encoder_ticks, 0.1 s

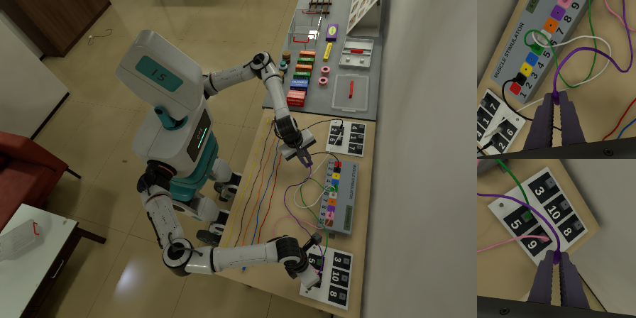R joints 106 45 -106 68 -89 73 -22, 647 -377 150, 33 -7 -94, 65 -70 29, 11. L joints 110 15 -104 83 -88 79 17, 564 48 166, 32 4 -95, -73 -63 -28, 11. Torso joints 310. Base. Camera 594 -500 1129, -28 45 -85, 95 28 -17
3251,2564,839,2823,1031,2879,1801,11,3297,2216,870,2996,1041,2948,2243,11,310,0,0,2048

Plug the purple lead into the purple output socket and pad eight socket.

3221,2548,872,2743,1050,2816,1812,0,3282,2170,884,2942,1002,2892,2325,0,310,0,0,2048
